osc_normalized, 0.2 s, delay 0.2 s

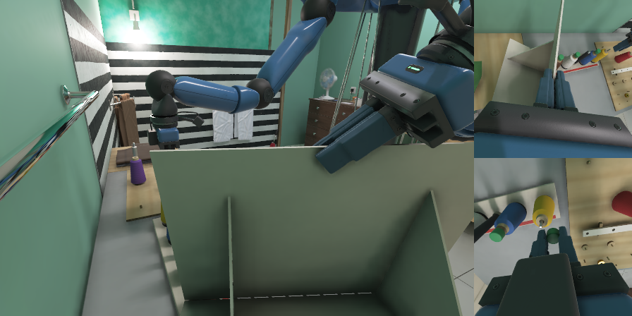R 643 -325 175, -1 -1 -100, -38 -92 1, 21. L 711 133 353, 41 -60 -69, -70 -69 18, 7. Base. Camera 967 227 443, -69 -63 -36, -68 73 2

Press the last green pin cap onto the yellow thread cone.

[0.000, 0.002, 0.002, 0.000, 0.000, 0.000, 1.00, 0.000, 0.000, 0.000, 0.000, 0.000, 0.000, 1.00, 0.000, 0.000, 0.000]
